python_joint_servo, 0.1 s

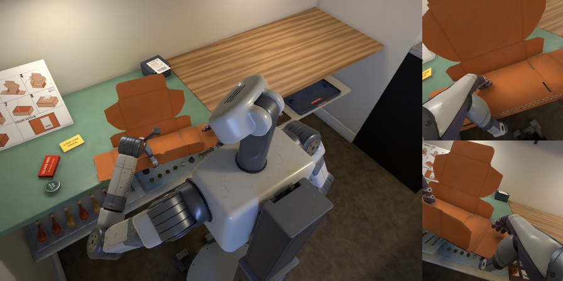R joints -15 27 -13 137 6 -54 44, 439 -153 868, 36 37 -86, 93 -11 35, 82, tips 15 -2 124, 21 95 125, 4 95 125, -13 96 122, -27 96 106. L joints 27 33 -32 119 40 -86 49, 488 106 881, -17 -32 -93, -98 10 15, 96, tips 16 8 122, 21 -105 124, 4 -106 125, -13 -107 121, -28 -103 103. Torso joints 684. Base. Camera -243 343 1873, 51 -38 -77, -57 -82 3
right.servo_j([-0.261, 0.477, -0.235, 2.394, 0.107, -0.936, 0.773])
right.gripper.move(0.082)
right.move_thumb(0.015, -0.002, 0.124)
right.move_index(0.021, 0.095, 0.125)
right.move_middle(0.004, 0.095, 0.125)
right.move_ring(-0.013, 0.096, 0.122)
right.move_little(-0.027, 0.096, 0.106)
left.servo_j([0.473, 0.569, -0.567, 2.079, 0.703, -1.493, 0.855])
left.gripper.move(0.096)
left.move_thumb(0.016, 0.008, 0.122)
left.move_index(0.021, -0.105, 0.124)
left.move_middle(0.004, -0.106, 0.125)
left.move_ring(-0.013, -0.107, 0.121)
left.move_little(-0.028, -0.103, 0.103)
torso.move(0.684)
base.move(0.000, 0.000, 0.000)

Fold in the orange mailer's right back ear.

right.servo_j([-0.188, 0.544, -0.232, 2.339, 0.228, -0.917, 0.748])
right.move_index(0.021, 0.095, 0.126)
right.move_ring(-0.012, 0.096, 0.121)
left.servo_j([0.473, 0.562, -0.569, 2.051, 0.731, -1.505, 0.854])
left.move_thumb(0.015, 0.008, 0.123)
left.move_index(0.021, -0.106, 0.124)
left.move_ring(-0.015, -0.095, 0.124)
left.move_little(-0.028, -0.105, 0.102)
